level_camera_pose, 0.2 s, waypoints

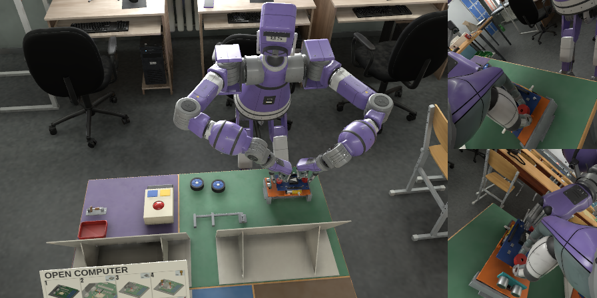R 214 1284 1121, 1 100 0, 100 -1 8, 9, tips 15 28 124, 16 59 124, 7 45 62, -10 43 56. L 315 1285 1130, 0 100 0, 90 0 -45, 8, tips 15 -30 124, 15 -63 124, 6 -45 63, -10 -43 56. Base. Camera 1363, -1 70 71, 100 1 0
R553821530501600500600499508009t500500500i500500500m500500500r500500500 L579821533500600500590500455008t500500500i500500500m500500500r500500500 B500500500

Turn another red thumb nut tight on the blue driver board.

R554824530500600500600500508000t501519495i502488496r500499501 L580822533500600500589500455000t502482495i502513496
